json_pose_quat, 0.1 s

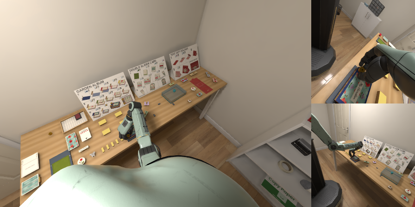R 287 420 59, -2 0 -100, -98 19 2, 22, tips 19 36 149, 31 76 150, 8 77 149, -13 48 80. Base. Head 33 52. Camera 93 41 928, 52 34 -79, 54 -84 0
{"arm": {"position": [0.287, 0.420, 0.059], "rotation": [0.004, 0.635, -0.772, -0.007], "gripper": 0.022, "thumb": [0.019, 0.036, 0.149], "index": [0.031, 0.076, 0.150], "middle": [0.008, 0.077, 0.149], "ring": [-0.013, 0.048, 0.080]}, "base": [0.000, 0.000, 0.000], "head": [0.576, 0.906]}

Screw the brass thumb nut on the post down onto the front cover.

{"arm": {"position": [0.287, 0.420, 0.058], "gripper": 0.014, "thumb": [0.019, 0.041, 0.149], "index": [0.031, 0.071, 0.150], "middle": [0.008, 0.073, 0.149]}}
